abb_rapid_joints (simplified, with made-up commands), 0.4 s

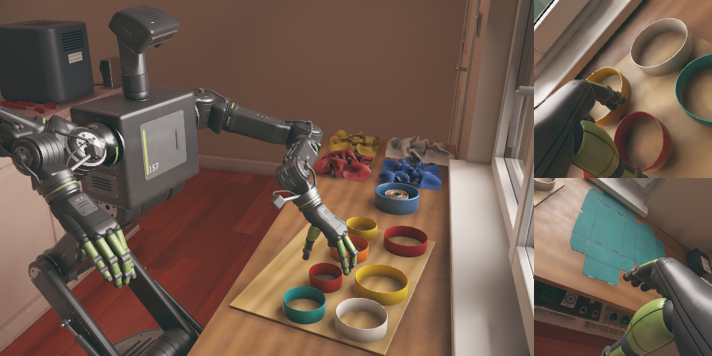R joints 39 136 -42 134 110 -35 14, 301 -412 235, 0 0 -100, 100 0 0, 96, tips 15 -12 123, 21 106 124, 4 106 125, -13 107 122, -28 104 102. L joints 73 25 -82 100 40 -81 73, 532 43 69, 0 0 -100, -100 4 0, 94, tips 15 8 124, 24 -101 126, 7 -102 126, -10 -40 66, -21 -39 59. Torso joints 320. Base. Camera 949 -957 728, -46 80 -38, 87 50 -1
T_ROB_R: MoveAbsJ [38.7,135.6,-42.4,134.2,110.3,-34.9,14.4], v10, fine, tool0;
T_ROB_R: g_MoveTo 96.0;
T_ROB_R: Set_thumb [14.9,-12.0,123.1];
T_ROB_R: Set_index [21.1,105.6,124.2];
T_ROB_R: Set_middle [3.9,106.3,125.3];
T_ROB_R: Set_ring [-12.5,106.7,121.6];
T_ROB_R: Set_little [-28.2,104.3,102.2];
T_ROB_L: MoveAbsJ [73.4,25.4,-82.4,99.6,40.4,-80.7,72.9], v10, fine, tool0;
T_ROB_L: g_MoveTo 94.5;
T_ROB_L: Set_thumb [14.6,7.9,124.0];
T_ROB_L: Set_index [24.1,-101.5,125.5];
T_ROB_L: Set_middle [6.5,-101.6,125.6];
T_ROB_L: Set_ring [-10.1,-40.4,66.1];
T_ROB_L: Set_little [-21.2,-39.5,59.2];
Set_torso [319.8];
Set_base [0.0,0.0,0.0];

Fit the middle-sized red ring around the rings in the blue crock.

T_ROB_L: MoveAbsJ [72.1,25.2,-83.0,99.1,38.9,-79.8,73.4], v40, fine, tool0;
T_ROB_L: Set_thumb [14.6,8.0,124.0];
T_ROB_L: Set_index [24.0,-101.4,125.5];
T_ROB_L: Set_middle [6.5,-101.8,125.6];
T_ROB_L: Set_little [-20.9,-39.5,59.3];
Set_base [-0.1,0.0,0.0];
